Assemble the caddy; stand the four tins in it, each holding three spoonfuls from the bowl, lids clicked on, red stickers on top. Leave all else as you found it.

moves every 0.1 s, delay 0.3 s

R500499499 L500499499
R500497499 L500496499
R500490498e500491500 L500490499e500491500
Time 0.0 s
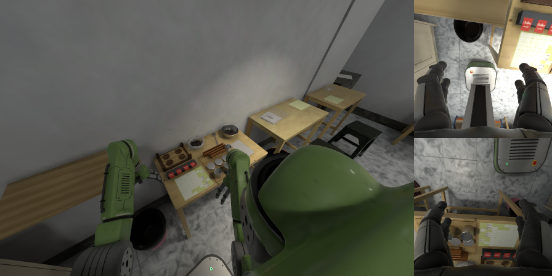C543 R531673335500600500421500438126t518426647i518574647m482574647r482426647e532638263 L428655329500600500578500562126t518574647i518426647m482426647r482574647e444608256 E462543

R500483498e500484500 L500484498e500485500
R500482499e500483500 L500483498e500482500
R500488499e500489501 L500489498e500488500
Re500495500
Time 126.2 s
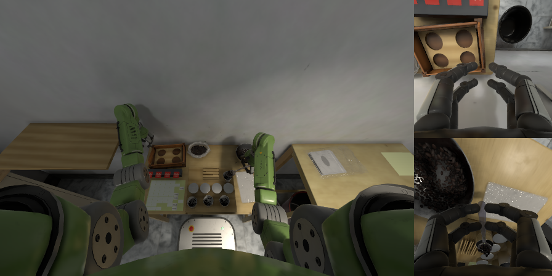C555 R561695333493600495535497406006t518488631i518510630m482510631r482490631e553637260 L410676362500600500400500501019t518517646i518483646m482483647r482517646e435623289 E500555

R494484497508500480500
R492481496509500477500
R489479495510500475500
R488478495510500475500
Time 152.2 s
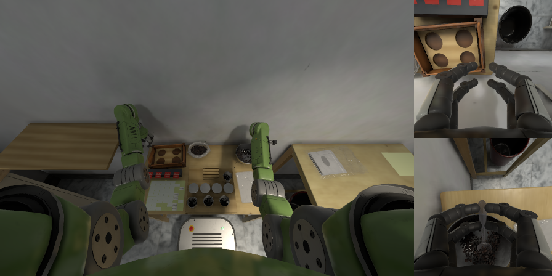C555 R585696355527596497497498400007t518488631i518511631m482510631r482490631e556633280 L410676362500600500400500501019t518517646i518483646m482483647r482517646e435623289 E500555

R505493500501500517500
R504489499500500512500
R497492493500497506500
R488498486500494502500
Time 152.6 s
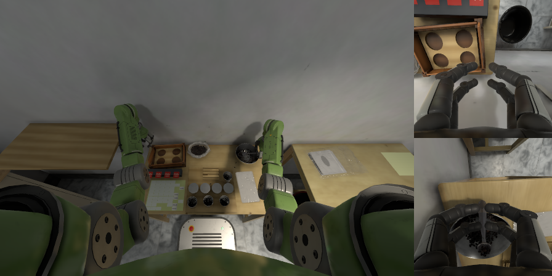C555 R585696356499600497498497400006t518488631i518511631m482510631r482490631e563630283 L410676362500600500400500501019t518517646i518483646m482483647r482517646e435623289 E500555

R480501478500491500500
R474501474500488499500
R470502471500487499500
R470502471500487499500
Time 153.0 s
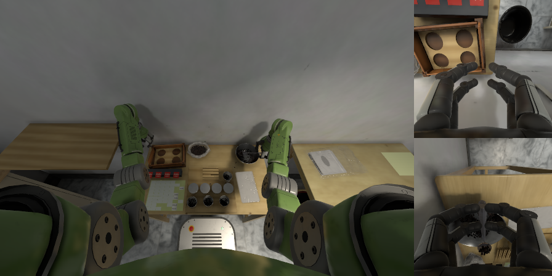C555 R582693353488599497504498400006t518488631i518511631m482510631r482490631e563630280 L409676362500600500400500501019t518517646i518483646m482483647r482517646e435623289 E500555

R470502471500486499500
R471502473500487499500
R476502478499490499500
R483501484499493500500
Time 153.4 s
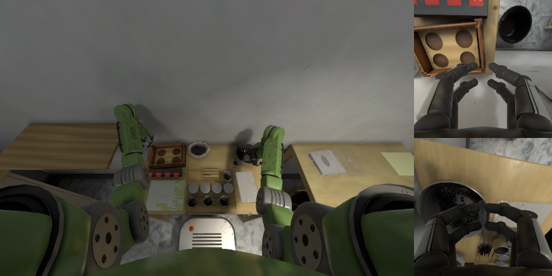C555 R572694342491599496521498402006t518488631i518511631m482510631r482490631e558634270 L410676362500600500400500501019t518517646i518483646m482483647r482517646e435623289 E500555

R492500492
R498500497
hold
hold
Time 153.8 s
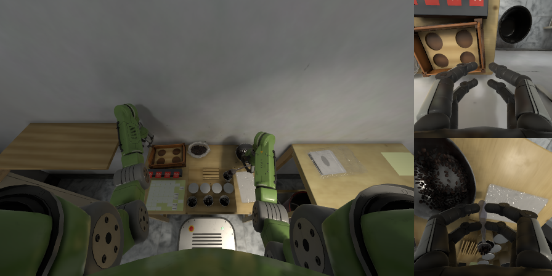C555 R561695333493600495536497407006t518488631i518511631m482510631r482490631e553636260 L410676362500600500400500501019t518517646i518483646m482483647r482517646e435623290 E500555

hold
R499494499503500493500
R497488498506499485500
R495484496508499479500
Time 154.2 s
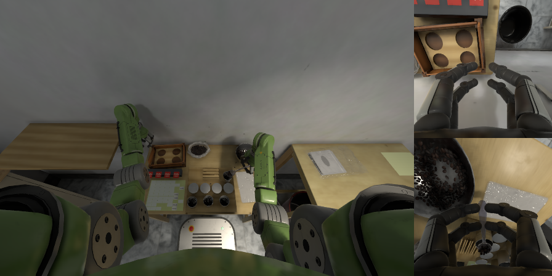C555 R561695333493600494536497407006t518488631i518511631m482510631r482490631e553636260 L410676362500600500400500501019t518517646i518483646m482483647r482517646e435623289 E500555

R493482495509500477500
R490480495510500476500
R488479495510500475500
R485479494510500475500
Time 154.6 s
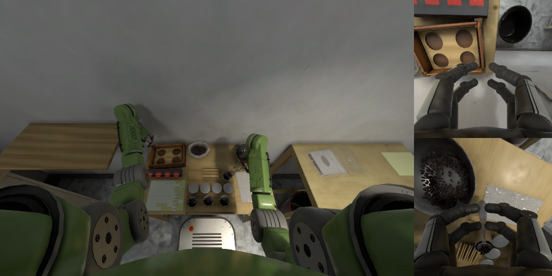C555 R560691332511599502536497407006t518488631i518511631m482510631r482490631e551636254 L410676362500600500400500501019t518517646i518483646m482483647r482517646e435623289 E500555

R483480493510500475500
R481482491510500475500
R480484491509500476500
R481487491508500479500
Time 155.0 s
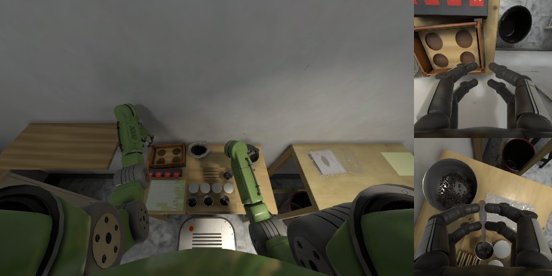C555 R555681330549585518535499407006t518488631i518511631m482510631r482490631e550636247 L410676362500600500400500501019t518517646i518483646m482483647r482517646e435623290 E500555

R485489493506500484500
R495487497
R506482502499501500500
R519479510498503504500
